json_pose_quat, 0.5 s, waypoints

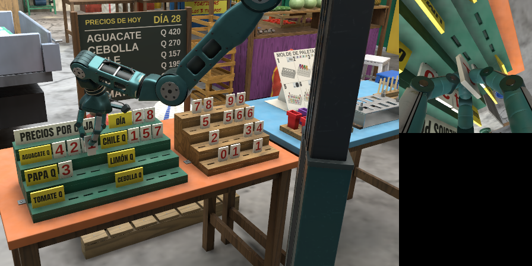R 573 -46 179, 17 19 -97, 34 91 24, 2, tips 0 -7 151, 12 7 152, -5 3 151. Base. Camera 60 1063 709, 14 -91 -39, -99 -16 2
{"arm": {"position": [0.573, -0.046, 0.179], "rotation": [0.064, 0.184, 0.975, 0.110], "gripper": 0.002, "thumb": [0.000, -0.007, 0.151], "index": [0.012, 0.007, 0.152], "middle": [-0.005, 0.003, 0.151]}, "base": [0.000, 0.000, 0.000]}

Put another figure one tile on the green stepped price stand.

{"arm": {"position": [0.605, -0.024, 0.131], "rotation": [0.059, 0.185, 0.974, 0.118], "gripper": 0.003, "thumb": [0.000, 0.006, 0.143], "index": [-0.009, -0.005, 0.139], "middle": [0.012, -0.007, 0.138]}, "base": [0.000, 0.000, -0.001]}
